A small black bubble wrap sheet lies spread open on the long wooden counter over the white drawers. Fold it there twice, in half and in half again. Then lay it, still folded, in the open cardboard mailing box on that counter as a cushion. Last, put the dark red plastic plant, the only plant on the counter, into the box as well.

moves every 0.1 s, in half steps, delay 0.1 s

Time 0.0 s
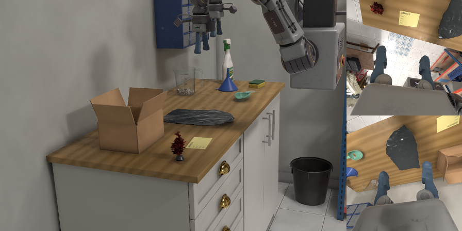C516 R542556727500600500460500408072e608513731 L523561652500600500540500592072e572508622

hold
B500495500
B501484500
B501468499
B502455499
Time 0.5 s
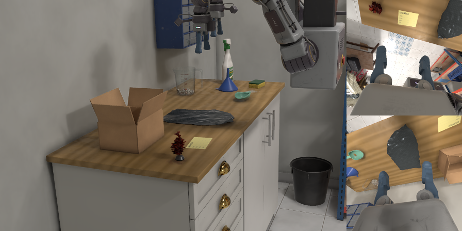C516 R544556733500600500460500408072e611513737 L525561658500600500540500592072e574508628

B502446498
B502443498
B502446499
B502454499
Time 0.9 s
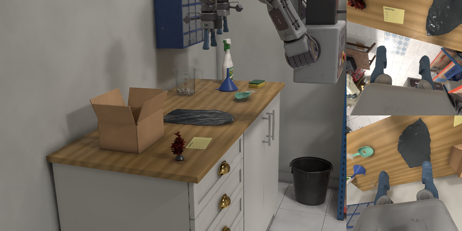C516 R553556756500600500459500409072e619513759 L534561681500600500540500592072e583508650

B502467499
B501483500
hold
hold
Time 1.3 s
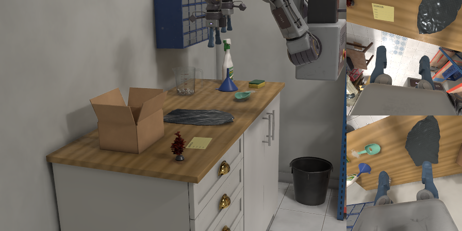C516 R557556765500600500459500409072e623513768 L537561690500600500540500592072e586508659

hold
hold
hold
hold
R500494500 L500494500
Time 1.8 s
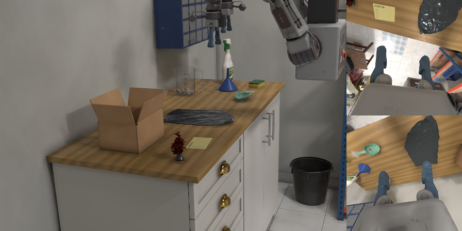C516 R556556764500600500459500409072e623513767 L537561689500600500540500592072e586508658

R500482500e500482500 L500482500e500482500
R500468500e500466500 L500468500e498466499
R500462500e501456498 L500462500e498458496
R500470500e500466500 L500470500e498468499
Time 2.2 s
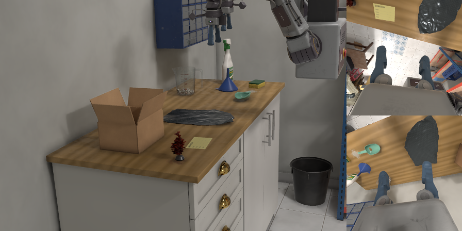C516 R556552764500600500459500409072e623509767 L537557689500600500540500592072e586504658

R500484500 L500484500
hold
hold
R506514505498506499460 L492516509500500500484
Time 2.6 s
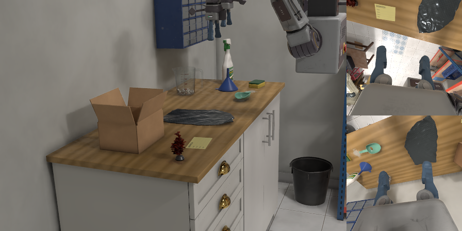C516 R556549764500600500459500409072e622507767 L537555689500600500540500592072e586502658

R513532513497514497460 L485536518e482510500
R522554521495524496460 L473566532e465520502
R527570527494532495500 L467584543500498500500e450530507
R531582531494538495460 L462598549
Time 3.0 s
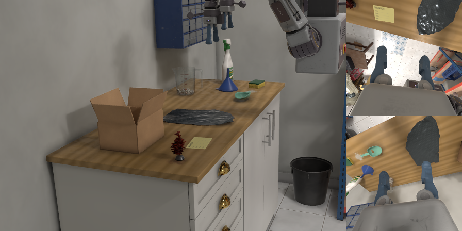C516 R559558767502600497449499414059e625505766 L533564694500600499540500592060e580505659

R534586534494540495500 L459604552502498501500
R534588534495540493500 L456606552
R534588534494540492500 L455608554502498501500
R534590534492540494500 L455606554
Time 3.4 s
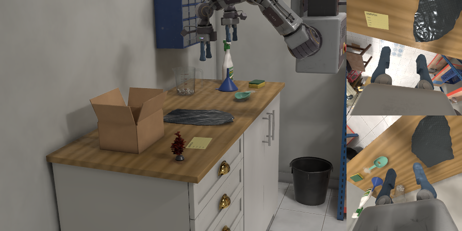C516 R564571772504600493431498427028e625504766 L527580702501600499539500592056e569514665

R534590534492540494500 L457608555
R534590534494540495500 L456608552502498501500
R534588534494540495500 L455608554
R534588534492540494500 L455608554
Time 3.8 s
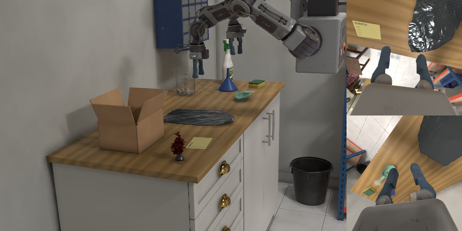C516 R571589779506599487414498449027e623506769 L518601712501600499538500593056e561526676

R533588533492540494500 L458608554
R527584527491540492500 L463606545
R522580521487538494500 L471604535
R514570512482536493500 L482598522
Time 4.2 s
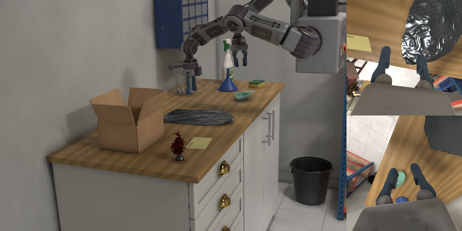C516 R576603783506598480405499469027e619511777 L512618719501600499538500593056e558542688

R506562505481534495500 L491590511
R501548498483528496500 L496572505
R500534497486520498500 L499554502500498503500
R500518500 L499530502
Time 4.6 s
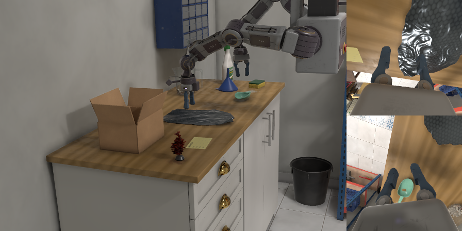C516 R577613784504595469401500488027e616517786 L511632722501600500538500593056e557553691

L500514500
hold
hold
hold
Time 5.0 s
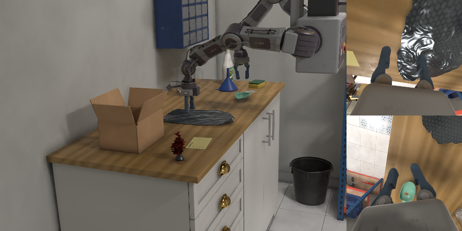C516 R577615784503594466400500491027e616518787 L511635722500600500537500593056e557554691

L497516500504500498500
L498536499507500498500
L498558499507500498500
L501568498507500498500
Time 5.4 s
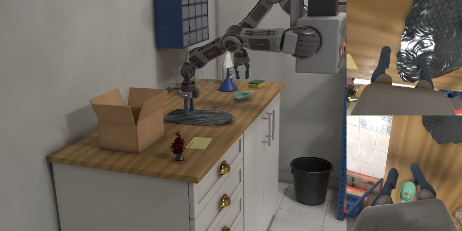C516 R577615784503594466400500491027e616518787 L510640721501600503537497593056e556558690

L500564500
L500550500
L500530500
hold
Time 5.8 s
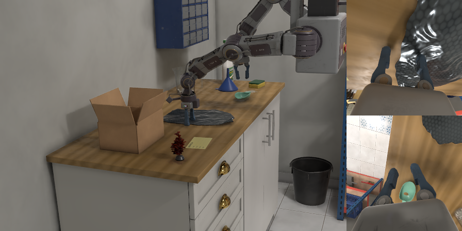C516 R577615784503594466400500491027e616518787 L510650721502600504537495593056e557566691

L500504500
L500504500500500500489
hold
hold
hold
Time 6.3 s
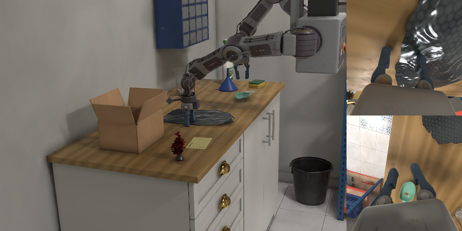C516 R577615784503594466400500490027e616518787 L510649721502600504537495593050e557566691

R500500500
hold
L503506500500502500488
hold
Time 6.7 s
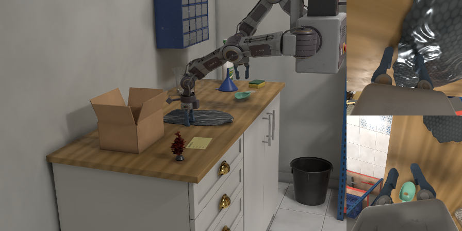C516 R577615784503594466400500491027e616518787 L510649722502600505537495593043e557566691

hold
hold
R501500498 L501506496498498499490
hold
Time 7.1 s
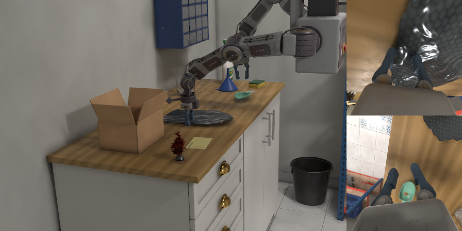C516 R577615784503594466400500491027e616518787 L510649722502600506538494592030e557566691

L503506497497500500500
L503506497499500502497
hold
hold
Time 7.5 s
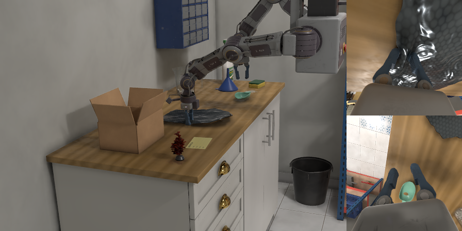C516 R577615784503594466400500491027e616518787 L510649722502600506537494593021e557565691

L503506497497500500490
hold
hold
hold
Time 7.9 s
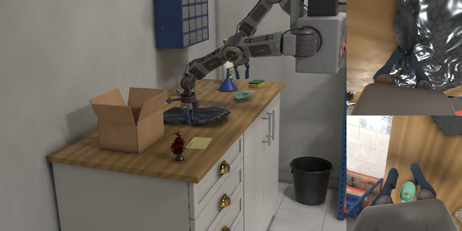C516 R577615784503594466400500491027e616518787 L510650722502600505537494593011e557566691

L503504497498500499494
L503504497498500499494
hold
hold
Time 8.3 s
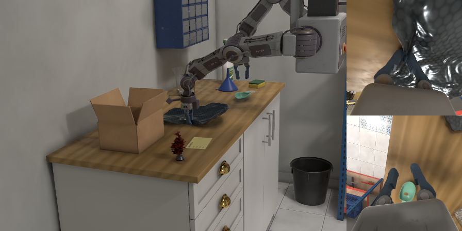C516 R577615784503594466400500491027e616518787 L510650722502600505537495593005e557566691

hold
hold
L503504497500500500490
hold
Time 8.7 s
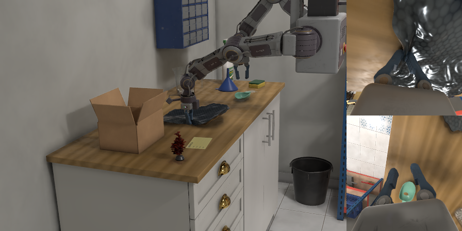C516 R577615784503594466400500491027e616518787 L510650722502600505537495593005e557566691

hold
L501504498
hold
hold
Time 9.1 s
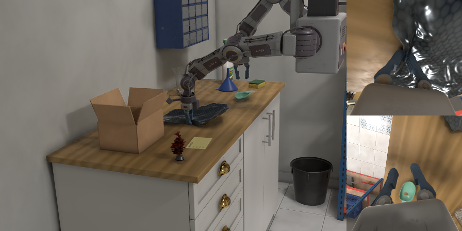C516 R577615784503594466400500491027e616518787 L510650722502600505537494593004e557566691

hold
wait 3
L500492500496506502500
R500502500498502499500 L500480503492514504500
R498504496494504501500 L501474508492524504500
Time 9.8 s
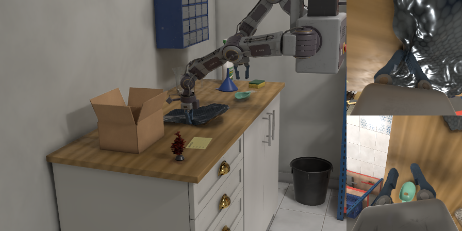C516 R577615784503594466400500491027e616518787 L510648722501600503540496591004e557565692

R495510493490508502500 L501478514493534502500
R495514491485512503500 L501486514496540502500
R493518489482514503500 L504494514499544502500
R492518488482514503500 L504498514500544500500
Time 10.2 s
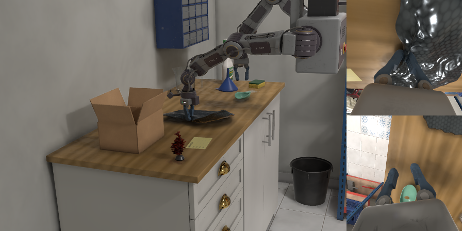C516 R576617783500591459400498497027e616520792 L511645724500600500560500580004e559563694

R492518488482514503500 L504500514500544500500
R492518488482514503500 L506500515500544500500
R493518489482514503500 L506500515500544500500
R492518488481514505500 L504500514500544500500
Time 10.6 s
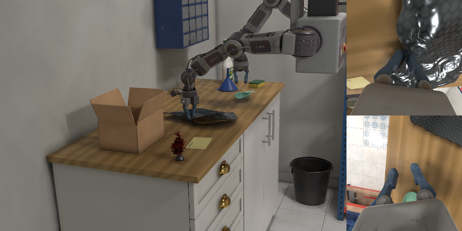C516 R575620781495586449400497506027e616525798 L511645727500600500579500561004e559562696

R492518488481514505500 L504500514500546500500
R491518490479514503500 L504500514500546500500
R492518491480514502500 L504500514500544500500
R491516490482514503500 L504500514500544500500
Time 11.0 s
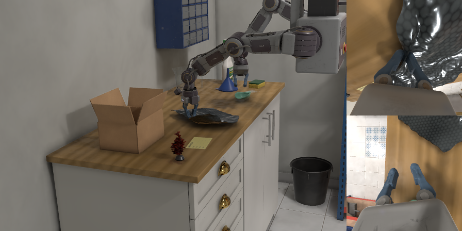C516 R573624779488579440401496515027e617531804 L512645729500600500593500537004e560562697

R492518488482514503500 L506500515500544500500
R493518489481514505500 L506500515502544501500
R493518489481514505500 L504500514502544501500
R492518491482516503500 L504500514500544500500
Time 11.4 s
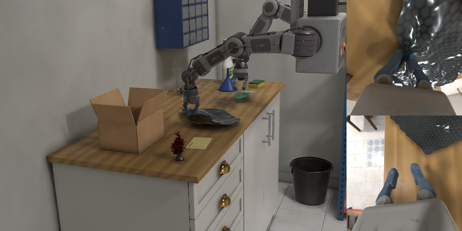C516 R572627777481571432403496523027e618537809 L513645732500600500599500511004e561562699

R491518490482516503500 L504500514500544500500
R491516490482514503500 L503500515500544500500
R492516488481514505500 L504500514500544500500
R492516488481514505500 L504500514500544500500
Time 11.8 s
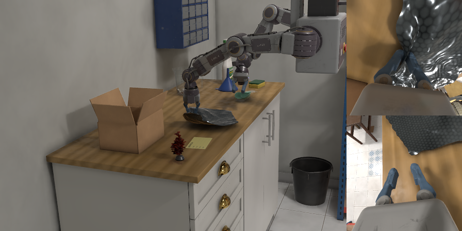C516 R570630774473562426406498533027e619544813 L514645735500600500598500481004e562563700

R492518491482514503500 L504500514500542500500
R494514492486512501500 L504502511500534500500
R497510495489508501500 L504502508500526500500
L502500504
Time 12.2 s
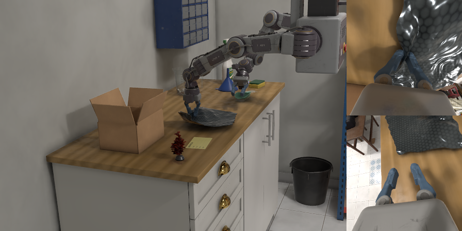C516 R569632773467555423408500539027e620551815 L515645736500600500593500463004e563565701

L500500503500508500500
hold
L500500500
R500502500
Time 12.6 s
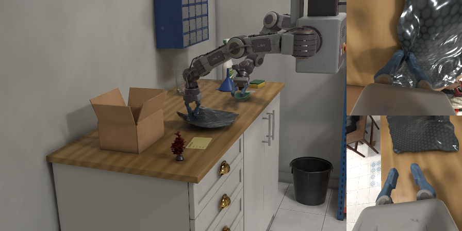C516 R569632773467554423408500540027e620552816 L515645737500600500592500460004e563565701

hold
hold
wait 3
R498500496
R494504482
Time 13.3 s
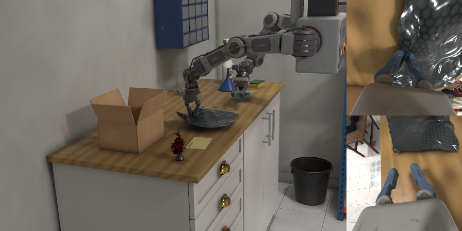C516 R569633773467554423408500539027e620552815 L515645737500600500592500460004e563565701

R488510461
R478518435e463514469
R472524414
R467528399
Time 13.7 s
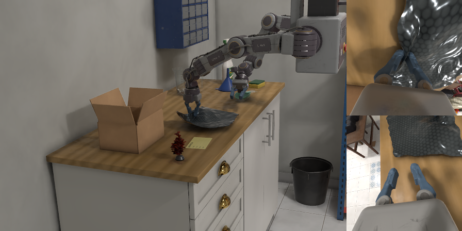C516 R565635764467554423408500539027e615554811 L515645737500600500592500460004e563565701

R466532397
R469540409
R475548430
R483548452
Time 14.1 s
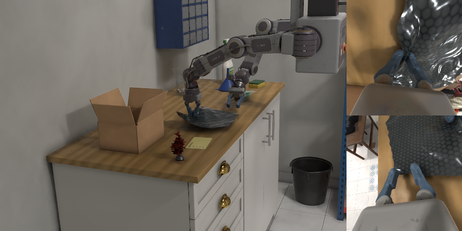C516 R560642747467554423408500539027e608561803 L514645737500600500592500460004e563565701

R489544470 L502498501502500501500
R494530485 L507482498503500505500
L516462493507500514500
L529442487509502523500e509366492
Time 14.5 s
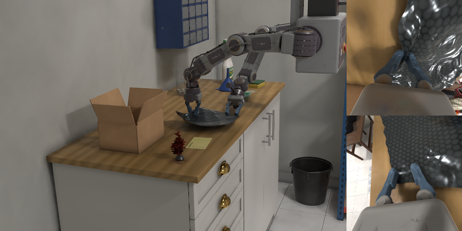C516 R558648743467554423408500539027e606567800 L516642736495600503592506460004e563557702

L542432481513504531500e523354485
L552436478515504536500
L556448476516504537500
L556464476518504538500
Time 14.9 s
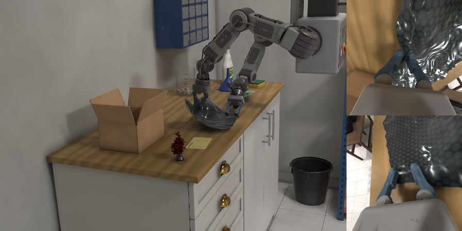C516 R558648743467554423408500539027e606567800 L523632733476596511588527460004e568534699

L555474475518502538500e533438491
L556486474518502538500e520460491
L556496474518502538500e506482492
L556508474519504539500e494508501
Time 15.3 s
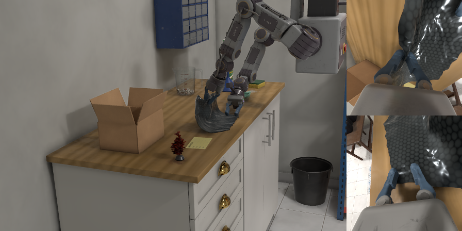C516 R558648743467554423408500539027e606567800 L533629729455586522578550463004e573525697

L556516476519504539500e482534509
L553528477519504539500e475568524
L552540478519504539500e469604534
L547558482518504538500e467650540
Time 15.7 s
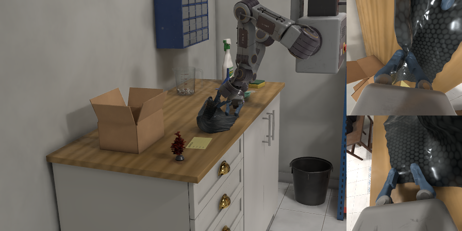C516 R558648743467554423408500539027e606567800 L543634724435568533561573469004e569534700

L541572485517504535500e475694539
L535572490515504528500e504690542
R502502504 L526564493512504520500e548646561
R507492516 L516540500e560582553
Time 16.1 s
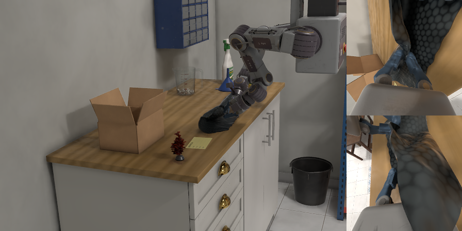C516 R559647743467554423408500540027e606567800 L549645721427555540548584474004e568563708

R516484537 L505520504504500508500
R527478567
R532476589500500500473
R513460594
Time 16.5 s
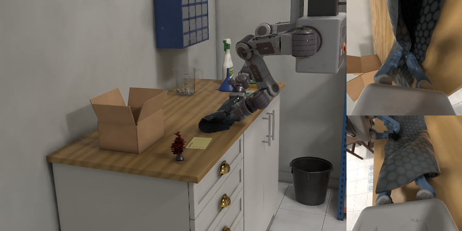C516 R562644753467554423408500540027e610563806 L549646722425552541546585475004e573568712

R483440582
R453422560
R435416540 L498500499
R440426525
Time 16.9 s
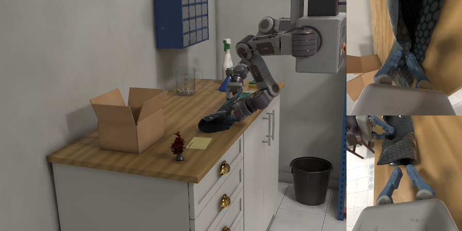C516 R557632765467554423408500540001e614555810 L549646722425552541546585475004e574568712

R452444517
R472468508
R487486503
R497496500
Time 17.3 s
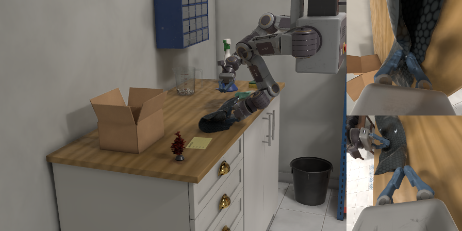C516 R551625767467554423408500539000e613553809 L549646722425552540546585475004e574568712

hold
hold
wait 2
R491500480
R482502456
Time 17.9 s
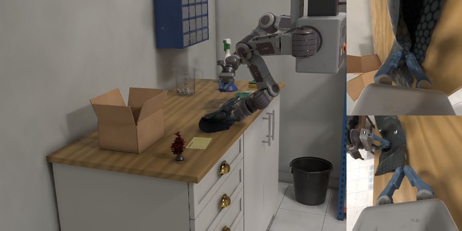C516 R550625767467554423408500540000e613553809 L549646722425552540546585475004e574568712

R469502425
R462502406
R455502392
R453502385
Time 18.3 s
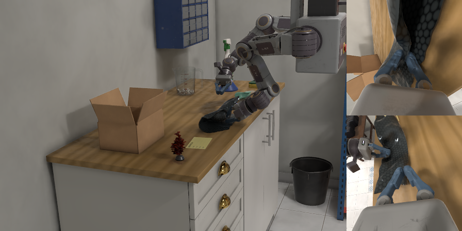C516 R543626749467554423408500539000e607554802 L549646722425552540546585475004e574568712

R451502381
R451502378
R449502380
R451502381
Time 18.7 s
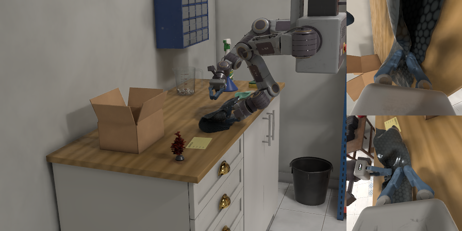C516 R535626731467554423408500539000e600559789 L549646722425552540546585475004e574568712

R452506382
R454516389
R464540415
R478564445
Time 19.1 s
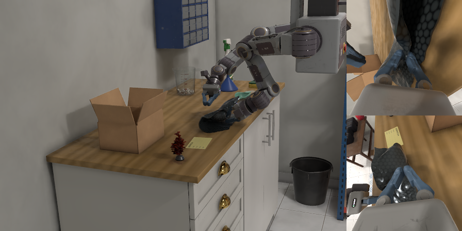C516 R527629712468554423408500539000e596569772 L549646722425552540546585475004e574568712

R489580475
R498582493
R506568518
R512552541
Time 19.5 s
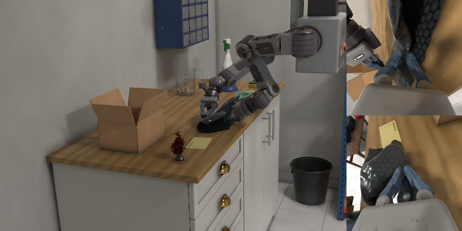C516 R527643710467554422408500539000e601586761 L549646722425552540546585475004e574568712

R516530565
R521514578
R526502581
R530500582
